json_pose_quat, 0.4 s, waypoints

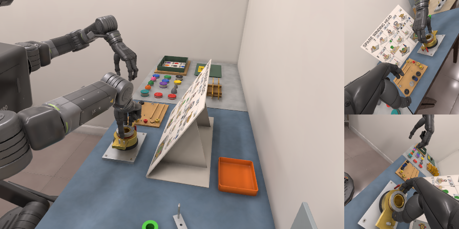R 477 -18 80, 0 0 -100, 9 100 0, 61, tips 15 9 125, 23 86 126, 6 83 125, -10 40 66, -22 39 59. L 434 274 162, 0 0 -100, -81 58 0, 61, tips 15 -9 124, 24 -85 126, 6 -85 125, -10 -40 66, -21 -40 59. Base. Camera 619 -703 533, 2 87 -50, 100 -1 3
{"right": {"position": [0.477, -0.018, 0.080], "rotation": [0.001, -0.045, -0.999, 0.000], "gripper": 0.061, "thumb": [0.015, 0.009, 0.125], "index": [0.023, 0.086, 0.126], "middle": [0.006, 0.083, 0.125], "ring": [-0.010, 0.040, 0.066], "little": [-0.022, 0.039, 0.059]}, "left": {"position": [0.434, 0.274, 0.162], "rotation": [0.001, -0.458, 0.889, 0.000], "gripper": 0.061, "thumb": [0.015, -0.009, 0.124], "index": [0.024, -0.085, 0.126], "middle": [0.006, -0.085, 0.125], "ring": [-0.010, -0.040, 0.066], "little": [-0.021, -0.040, 0.059]}, "base": [0.000, 0.000, 0.000]}

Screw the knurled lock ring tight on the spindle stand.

{"right": {"position": [0.476, -0.017, 0.079], "rotation": [0.001, -0.075, -0.997, 0.002], "gripper": 0.057, "thumb": [0.015, 0.008, 0.125], "index": [0.023, 0.081, 0.126], "middle": [0.006, 0.082, 0.126], "little": [-0.021, 0.039, 0.059]}, "left": {"rotation": [-0.001, -0.451, 0.892, -0.001], "little": [-0.022, -0.040, 0.059]}, "base": [-0.001, 0.000, 0.000]}
